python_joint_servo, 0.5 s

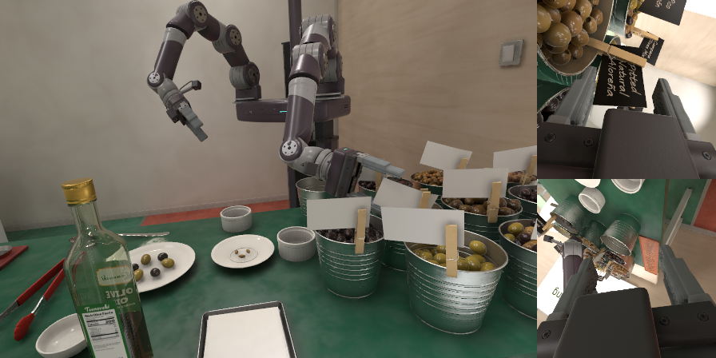R joints 3 31 25 94 61 56 -13, 456 -45 271, -3 73 -69, -61 -56 -57, 74. L joints 18 58 53 37 80 -67 58, 503 543 177, 6 97 -24, -2 25 97, 68. Torso joints 769. Camera 1052 690 376, -75 -60 -29, -61 79 -7
right.servo_j([0.047, 0.537, 0.432, 1.635, 1.065, 0.977, -0.231])
right.gripper.move(0.074)
left.servo_j([0.311, 1.004, 0.917, 0.640, 1.394, -1.161, 1.019])
left.gripper.move(0.068)
torso.move(0.769)

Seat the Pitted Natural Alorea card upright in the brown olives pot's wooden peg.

left.servo_j([0.314, 1.001, 0.909, 0.639, 1.431, -1.144, 1.025])
left.gripper.move(0.061)
